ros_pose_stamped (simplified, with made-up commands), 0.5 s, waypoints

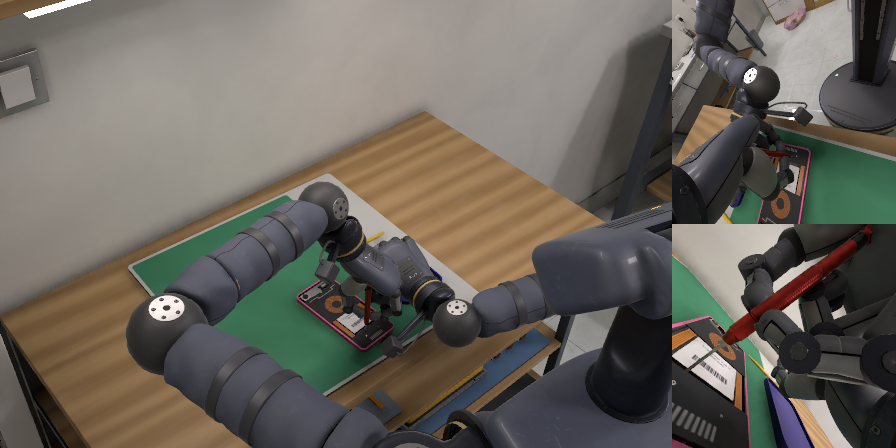R 597 5 835, 77 -5 -64, 62 30 72, 0, tips 35 65 102, 21 42 64, 5 40 64, -10 38 59, -22 38 55. L 472 78 855, 7 14 -99, 44 88 16, 0, tips 17 -36 107, 18 -57 108, 6 -45 62, -10 -43 56, -22 -42 51. Base. Camera -283 470 1796, 69 -31 -66, -39 -92 2
right_pose: {position: {x: 0.5974, y: 0.0048, z: 0.8349}, orientation: {x: 0.541, y: 0.725, z: 0.234, w: 0.356}}
right_gripper: {position: 0.0000}
right_thumb: {thumb_x: 0.0348, thumb_y: 0.0652, thumb_z: 0.1019}
right_index: {index_x: 0.0207, index_y: 0.0417, index_z: 0.0640}
right_middle: {middle_x: 0.0054, middle_y: 0.0400, middle_z: 0.0642}
right_ring: {ring_x: -0.0099, ring_y: 0.0380, ring_z: 0.0590}
right_little: {little_x: -0.0221, little_y: 0.0378, little_z: 0.0549}
left_pose: {position: {x: 0.4721, y: 0.0778, z: 0.8547}, orientation: {x: 0.231, y: 0.970, z: 0.078, w: 0.018}}
left_gripper: {position: 0.0000}
left_thumb: {thumb_x: 0.0175, thumb_y: -0.0365, thumb_z: 0.1067}
left_index: {index_x: 0.0185, index_y: -0.0569, index_z: 0.1077}
left_middle: {middle_x: 0.0063, middle_y: -0.0452, middle_z: 0.0625}
left_ring: {ring_x: -0.0099, ring_y: -0.0428, ring_z: 0.0564}
left_little: {little_x: -0.0216, little_y: -0.0415, little_z: 0.0513}
base: {forward: 0.0000, left: 0.0000, turn_left: 0.000}

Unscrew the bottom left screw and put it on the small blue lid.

right_pose: {position: {x: 0.5975, y: 0.0050, z: 0.8348}, orientation: {x: 0.541, y: 0.725, z: 0.234, w: 0.356}}
right_thumb: {thumb_x: 0.0343, thumb_y: 0.0655, thumb_z: 0.1017}
right_index: {index_x: 0.0206, index_y: 0.0417, index_z: 0.0645}
right_middle: {middle_x: 0.0054, middle_y: 0.0397, middle_z: 0.0643}
right_ring: {ring_x: -0.0099, ring_y: 0.0380, ring_z: 0.0589}
right_little: {little_x: -0.0218, little_y: 0.0374, little_z: 0.0550}
left_pose: {position: {x: 0.4702, y: 0.0765, z: 0.8535}, orientation: {x: 0.296, y: 0.952, z: 0.073, w: 0.017}}
left_thumb: {thumb_x: 0.0189, thumb_y: -0.0438, thumb_z: 0.1025}
left_index: {index_x: 0.0195, index_y: -0.0516, index_z: 0.1046}
left_middle: {middle_x: 0.0064, middle_y: -0.0452, middle_z: 0.0623}
left_ring: {ring_x: -0.0100, ring_y: -0.0429, ring_z: 0.0565}
left_little: {little_x: -0.0213, little_y: -0.0416, little_z: 0.0514}
